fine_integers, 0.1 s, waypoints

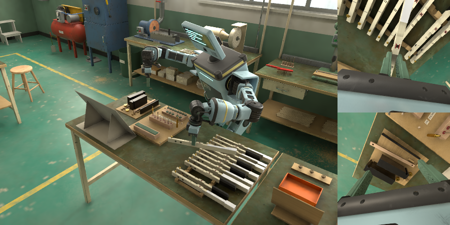R 489 -288 224, 1 1 -100, 35 94 1, 110. L 523 459 172, 1 1 -100, 68 73 1, 12. Base. Camera 1163 1436 1032, -38 -77 -50, -90 44 1
48910,-28811,22401,5595,30866,95,11000,52267,45853,17160,11529,29169,130,1164,0,0,0

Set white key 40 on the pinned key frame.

48901,-28806,22279,5598,30879,99,11000,51109,30003,16980,4010,31126,-32,7,-54,-21,-1
